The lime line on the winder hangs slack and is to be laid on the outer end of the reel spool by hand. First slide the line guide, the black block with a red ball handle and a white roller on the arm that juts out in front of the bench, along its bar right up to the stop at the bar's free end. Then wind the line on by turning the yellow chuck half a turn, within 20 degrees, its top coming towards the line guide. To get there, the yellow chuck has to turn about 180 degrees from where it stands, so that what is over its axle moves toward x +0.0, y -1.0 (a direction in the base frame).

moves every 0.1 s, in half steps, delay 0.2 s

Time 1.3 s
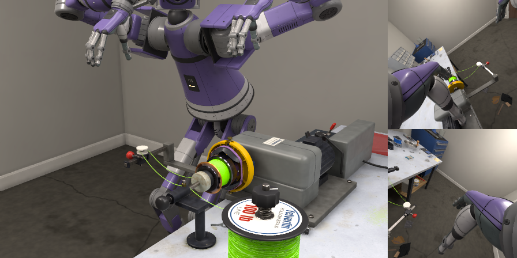C519 R442552557500600500436500423096t515488623i521606624m504606625r487607622e399517622 L532543535500600500564500577096t515512623i521394624m504394625r487393622e600517601

hold
Lm500502500
Li498500500m500519499r500511501
Li496500500m500544485r500542494
Li495500500m502555462r502564467
Lm502542456r503552448
Li498500500m502518468r503524455
Lr501503476
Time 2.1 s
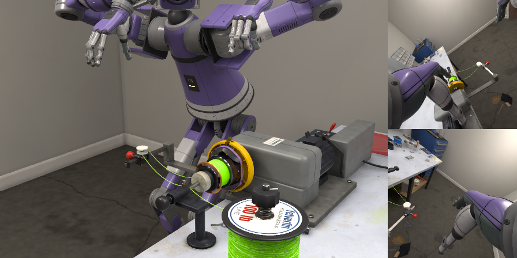C519 R442552557500600500436500423096t515488623i521606624m504606625r487607622e399517622 L532543535500600500564500577076t515512623i517395624m505447600r488449603e600517601

Lm500501494r500500492
Li500501500m500500496r500500496
R506514488t500506501i500494501m500494500r500494500e506496496 L503508482502500502500t500494501i500506501r500500498
R515534467t500511501i500489501m500488500r500488500e518492485 L508520452504500504500t500489501i500511501
R520550451t500511501i500488501m500488500r500488500e527506469 L511532426504500506500t500488501i500515501
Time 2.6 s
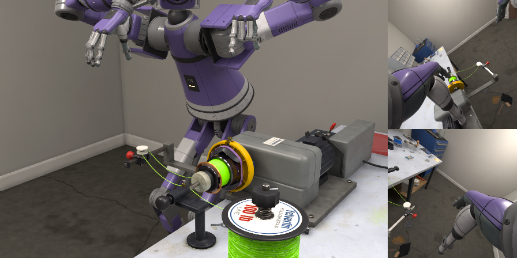C519 R442552556500600500436500423096t515488623i521605624m504606625r487607622e399517622 L533543534500600500564500577071t515512623i516396624m506456575r490460567e600517601

R524562443t500512500i500488500m500488500r500488500 L515538409504500508500t500487500i500514500
R524570445t500512500i500489500m500488500r500488500 L515540405506500508500t500487500i500513500
R524574447t500512500i500489500m500488500r500488500 L513544405506500508500t500487500i500513500
R522576451t500512500i500489500m500488500r500488500 L513548407506500508500t500487500i500513500
R520576455t500506500i500494500m500493500r500494500 L513548409506500510500t500488500i500512500
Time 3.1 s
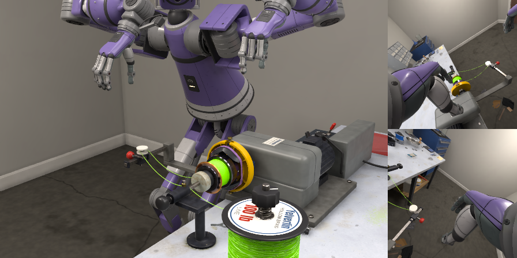C519 R448568543500600500436500423065t515507624i521586626m504587625r488587622e406521613 L536552512493600506564500577041t515493624i516417625m506456575r490460566e599521587

R519582459t500507500i500496500m500498500r500495500e527558465 L511550412508498510500t500490500i500505500
R515584463t500499500i500498500m500498500e521572471 L509554412508498512500t500496500i499501500
R513586470t500503500i500496500m500496500r500497500e515582479 L507562416508500514500t500495499i500508499m500500499r500500499
R511588476t500505499i500496499m500497499r500498500e517586483 L503568422510500514500t500499500i499502500m500501500r500499500
R509586482t501517497i500490498m500495499e518584489 L500570434513500516500t500497500i500503500
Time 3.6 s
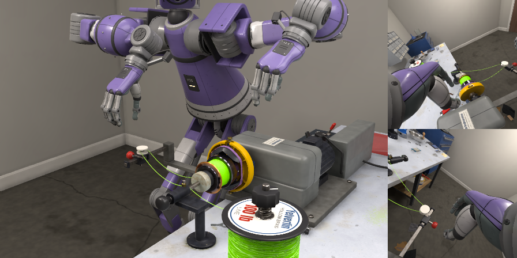C519 R453591531500600501436500423047t515516624i521577626m504578625r488577622e414535603 L538566488483597515564500577021t515478624i515428625m506456575r490460566e593532567

R506576488t500501500i500499500m500499500e514566496 L494570454513500516500t501488498i501510498m500500498r500500498
R502560496t500506499i500496500m500497500 L491562476510498514500t500499500i500499500m500499500r500501500
R500544500t499493502i500504501m500501501e504532502 L490546492508498510500
R500526500t500496501e502526502 L494526500504500506500r500500501
Re500512502 L498510500
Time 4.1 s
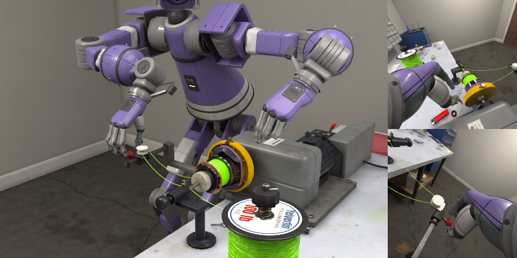C519 R455611528500600500436500423032t515524623i521571625m504573625r488575622e418554601 L537584476469592526564500577010t516471623i516435625m506456573r490460565e583545553

Ri500502500
Rt500499500
Rt500501500i500499500m500499500r500499500
Rt500507500i500494500m500493500r500494500 L498504502
R500498500t500512500i500488500m500488500r500488500 L494512506
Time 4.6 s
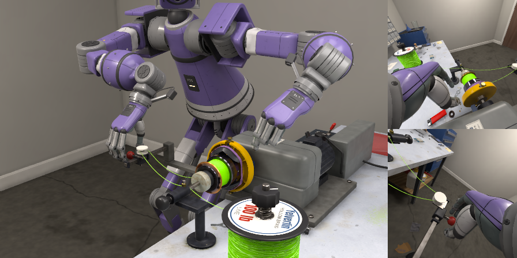C519 R455613528500600500436500423039t515520625i521574625m504574626r488575622e418558601 L536586476468591527564500577017t515475624i515431625m506456574r490460566e583546552

Rt500512500i500488500m500488500r500488500 L492520508
Rt500503499i500498499m500498499r500493500 L490524506500500502500
Rt501508498i500497499m500498499r500495500 L490528506
R498500498t501514496i500493498m500497498 L490528508
R494498492t501516495i500491498m500495498 L490526510
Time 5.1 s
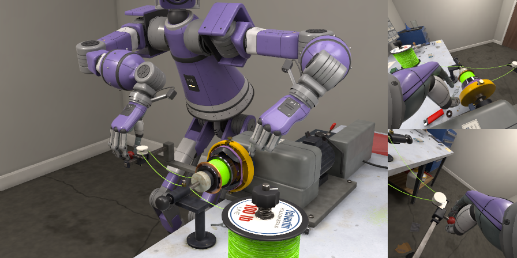C519 R455613528500600500436500423020t515529624i521565625m504564626r488563622e418558601 L534591477467591527564500577017t515475624i515431625m506456574r490460566e584546553

R485498482t501516495i499491497m500494498r500498500 L490526508
R481498477i499491497r500498500 L490526506
R481498477 L492522506
R485496481 L494518506
R490496486t501516495 L494512504
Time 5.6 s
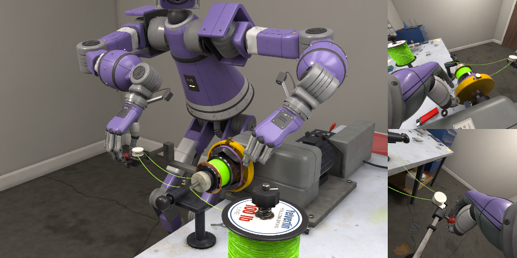C519 R452613524500600500436500423016t515532624i521563625m504563625r488559622e419557601 L532598480467591527564500577017t515475624i515431625m506456574r490460566e584545554

R492498490 L496508502
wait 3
L500500500
Rt501511497i500496499m500498499 Lt500496500i500503500
R498496498t500503500i500499500m500499500 L502500502t500495500i500504500
Rt500499500i500501500m500501500r500501500
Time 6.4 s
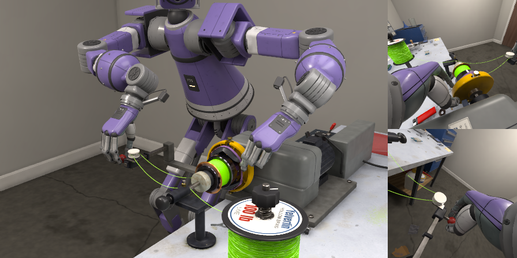C519 R450613522500600500436500423016t515531624i521562625m504562625r488558622e419557601 L531601480467591527564500577017t515475624i515431625m506456574r490460566e585545554

R498494500t500499500i500502500m500502500r500502500 Lt500496500i500504500
R496484504t500499499i500503500m500503500r500503500 Lt500496500i500504500
R490464512t500499499i500503500m500503500r500503500 Li500504500
R485444521t500494499i500507500m500507500r500509500 Lt500497500i500504500
R479430533t500489500i500512500m500512500r500512500 L500500502t500501500
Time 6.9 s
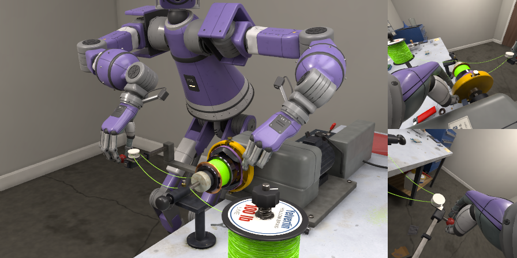C519 R449611522500600500436500423021t515528625i521564625m504564625r488560622e419556601 L531601481467591527564500577008t515469624i516436625m506456574r490460566e585545554

R474428545t500485500i500517500m500515500r500515500 Lt500494498i500506498m500500499
R470430555t500487500i500514500m500514500r500517500 Lt501486496i502514495m500500497r500500497
R466434563r500512500 Lt502479493i504521492
R466442567 Lt502481493m500500497r500500497
R464444571e450476548 L500496500500500498500t502481493m500500497r500500497
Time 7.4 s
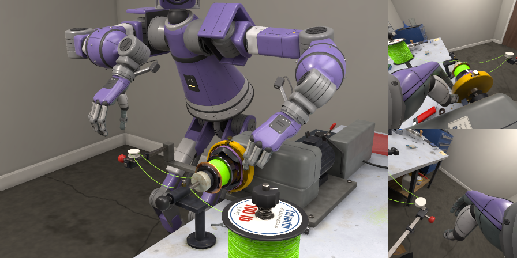C519 R443593532500600499436499423053t515513624i521581625m504580625r488578622e407546607 L531601481467591527564500577004t515467624i515439625m506456573r490460565e585545554

R463450573e450486552 L494488504494500492500i503521492m500500497
R463456575e454482554 L488478508487500484500m500500497r500500497
R466462569 L481466517481500477500
R472468557 L473462523477500473500m500500497r500499497
R476478547 L465462529477502471500
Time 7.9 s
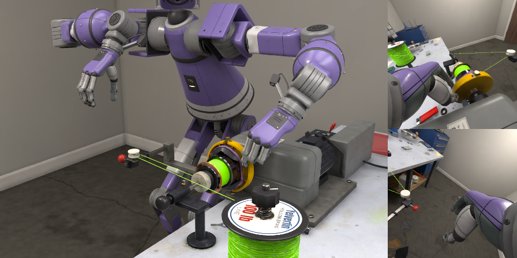C519 R434578551500600499436499423060t515509624i521584625m504584625r488584622e393540621 L530599481473594522564500577003t516466624i518439626m506456568r490460560e586543556

R483486535e485480529 L461468533477502473500t502481493i501521491m500500497r500499498
R493492518 L457478536475502471500
R498498506 L455486538475502471500m500499497r500499499e500494502
L455494538477502471500e494512490
L453502538477500471500t505482493r500499499e491526482
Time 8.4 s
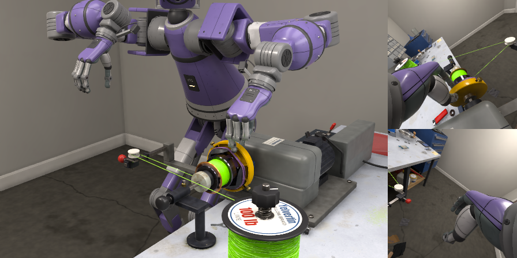C519 R428572562500600500436499423060t515509624i521584625m504584625r488584622e387535630 L524591487500600500564499577003t515466624i517439626m506456565r490459557e589534560

L453512538475500471500
L457522536475502471500
L461530531477502471500
L465536527477502473500
L469544525477502471500
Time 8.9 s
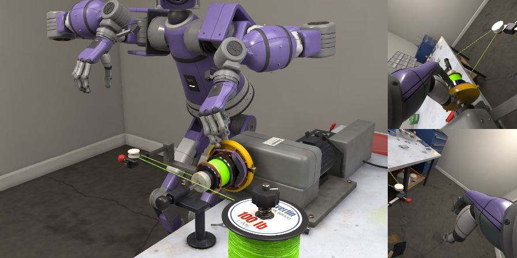C519 R429572562500600500436500423060t515509624i521584625m504584625r488584622e387536630 L514593495528593477564500577003t515465623i517439626m506455562r490457556e585542555

L475548521477500471500
L482552515477500471500
L488554508477500471500
L494554504479500471500t506480493i502520492
L500550500481500475500
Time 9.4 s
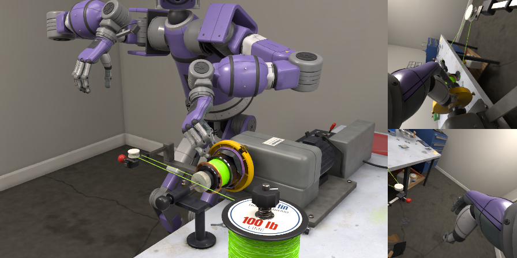C519 R428573562500600500436500423060t515509624i521584625m504584625r488584622e387536630 L509602499551575457564501577004t515466623i517440625m506455562r490457556e574563547

L504540498485502481500
L504528498492502486500
hold
hold
L500508500
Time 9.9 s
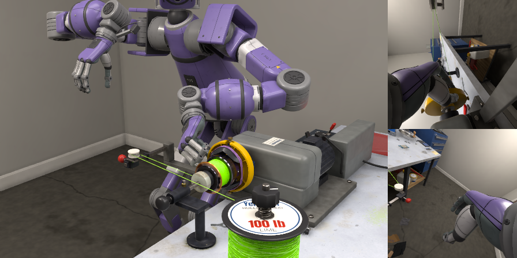C519 R428572562500600500436500423060t515509624i521584625m504584625r488584622e387536630 L509611499564555446564501577004t515466624i516440625m506455562r490457556e568574547

hold
hold
L498504502t503487496i501513496
L496504504t501497499i500503499
L494504504t500501500i500499500
L492502506t501501500i501499500
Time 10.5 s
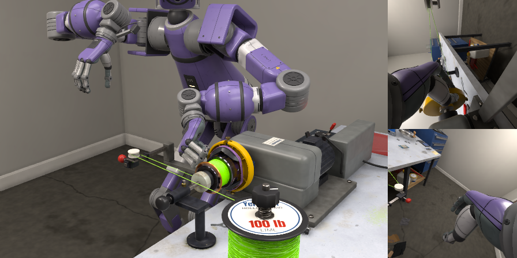C519 R428573562500600500436500423060t515509624i521584625m504584625r488584622e387536630 L509612499565554446564500577004t516466624i516439625m506455562r490457556e568575547

L488498510t501502500i501499500
L482490515502500502500t500502500i500498500
L479478517506500510500t500507500i500494500m500500502r500501502
L477466519513500518500t500512500i499488500m500501506r500501505e494486490
L479446519519500521500t500517501i499484500r500502507e498476488
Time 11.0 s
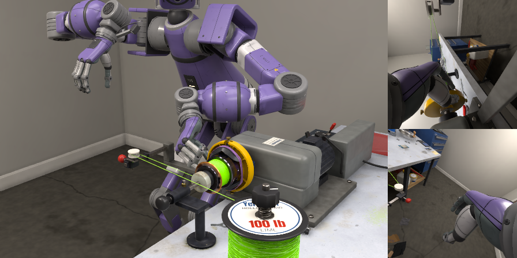C519 R428573562500600500436500423060t515509624i521584625m504584625r488584622e387536630 L506611501564555447564500577008t516469624i516437626m506455562r490457556e566577547

L482428515521500523500t500516501i499485500m500500506r500502506e502468488
L488416508521500523500t500511500m500500506r500501505e506462488
L496406502519498523500e506458490
L502404498517498519500i500498500m500501504
L506404496515500518500r500500501
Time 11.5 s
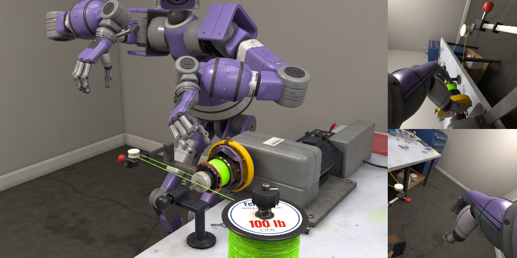C519 R428573562500600500436500423060t515509624i521584625m504584625r488584622e387536630 L501596506551575457564500577037t515489625i515417626m506456571r490460564e566570544

L506420496512500514500
L506440496508500510500
L504466496504500506500
hold
hold
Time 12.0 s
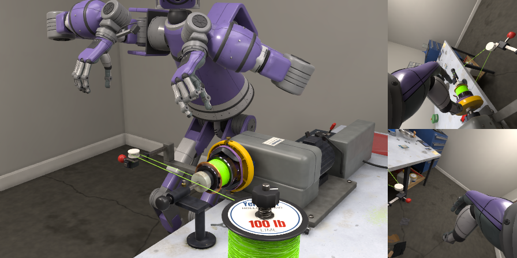C519 R428573562500600500436500423060t515509624i521584625m504584625r488584622e387536630 L501573506539586467564500577039t515491624i515416626m506457574r490460566e566562542

hold
hold
hold
hold
hold
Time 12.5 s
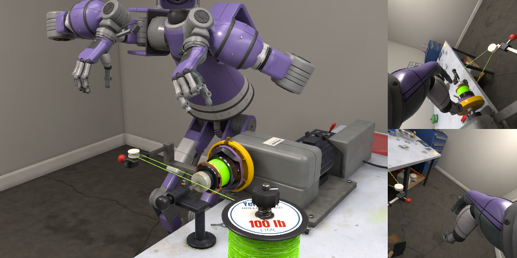C519 R428573562500600500436500423060t515509624i521584625m504584625r488584622e387536630 L502572505538587468564500577039t515491624i515416626m506457574r490460566e566561542

hold
hold
hold
hold
hold
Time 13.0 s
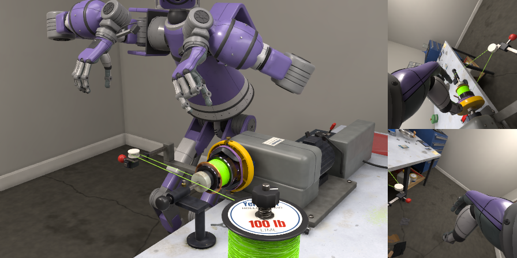C519 R428573562500600500436500423060t515509624i521584625m504584625r488584622e387536630 L501572505538587468564500577039t515491624i515416626m506457574r490460566e566561542

done
